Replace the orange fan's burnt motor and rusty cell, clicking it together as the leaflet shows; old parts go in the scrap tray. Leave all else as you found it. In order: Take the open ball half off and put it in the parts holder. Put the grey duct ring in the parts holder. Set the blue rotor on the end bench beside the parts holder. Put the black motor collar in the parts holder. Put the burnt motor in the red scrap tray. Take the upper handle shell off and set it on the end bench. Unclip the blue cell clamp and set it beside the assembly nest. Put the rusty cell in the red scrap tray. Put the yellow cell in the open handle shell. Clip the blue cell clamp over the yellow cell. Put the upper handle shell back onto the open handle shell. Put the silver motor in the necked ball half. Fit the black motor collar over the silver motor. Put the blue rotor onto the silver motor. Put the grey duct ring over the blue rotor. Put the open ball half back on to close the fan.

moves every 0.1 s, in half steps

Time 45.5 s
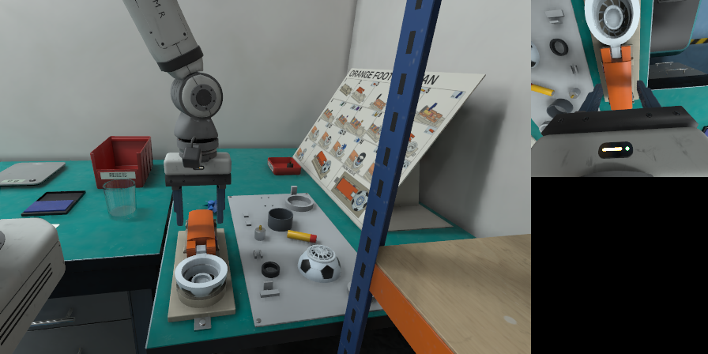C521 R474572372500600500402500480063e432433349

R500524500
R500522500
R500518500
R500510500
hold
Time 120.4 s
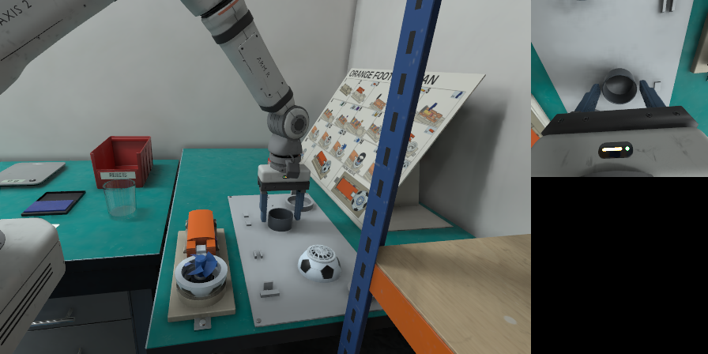C521 R515586404500600500402500480073e460460369

R500500500500500500460
R500500500500500500460
R500500500500500500460
R499498498500500500490
R500494500500500500490
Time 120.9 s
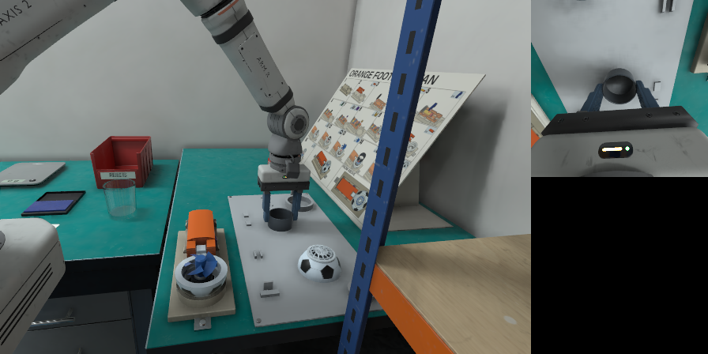C521 R515586404500600500402500480059e460460369

R500472500500500500490
R499444498
R493418488
R485406476
R473418456
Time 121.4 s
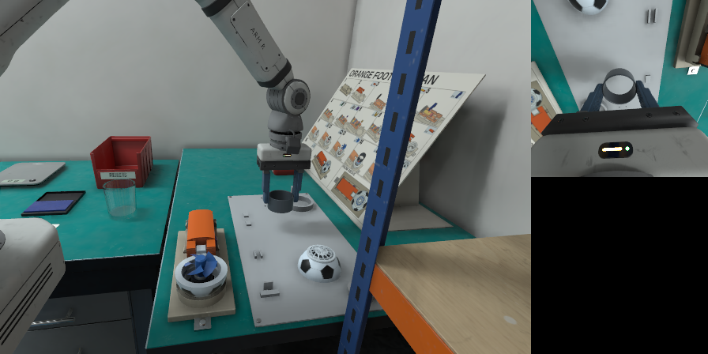C521 R513570402500600500402500480059e453451364

R460440435
R451470417
R446488409
R444500405
R444500405
